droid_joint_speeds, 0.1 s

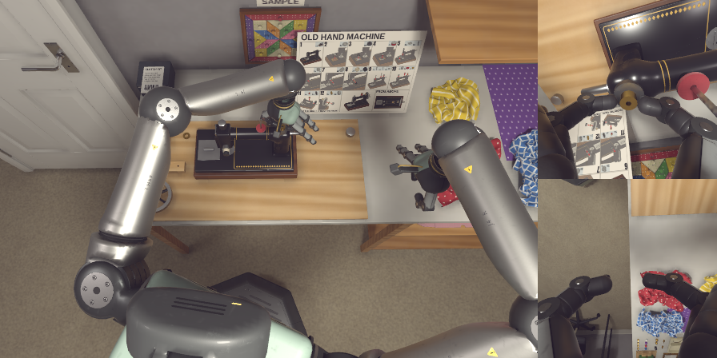R joints 142 33 -133 95 -77 40 113, 544 -270 378, 0 0 -100, 89 45 0, 30, tips 0 -25 129, 23 102 129, 0 23 131, -23 103 129. L joints 109 11 -119 66 -74 28 60, 646 113 219, -1 -1 -100, -11 99 -1, 20, tips 0 20 129, 23 -101 130, 0 -18 131, -23 -97 134. Torso joints 760. Base. Camera 154 -66 1199, 31 14 -94, 40 -92 -1

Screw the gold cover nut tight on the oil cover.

[0.00, 0.00, 0.00, 0.00, 0.00, 0.00, 0.00, 0.76, 0.000, 0.000, 0.000, 0.000, 0.000, 0.000, 0.000, 0.000, 0.000, 0.000, 0.000, 0.000, 0.00, 0.00, 0.00, 0.00, 0.00, 0.00, 0.00, 0.84, 0.000, 0.000, 0.000, 0.000, 0.000, 0.000, 0.000, 0.000, 0.000, 0.000, 0.000, 0.000, 0.000, 0.000, 0.000, 0.00]
